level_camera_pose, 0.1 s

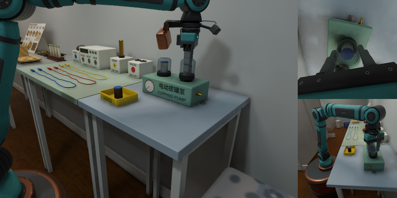R 145 148 713, 0 100 0, -33 0 -94, 56. Camera 275, 0 36 93, 100 -1 0
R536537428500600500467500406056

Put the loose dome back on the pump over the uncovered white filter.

R536538428500600500467500406046
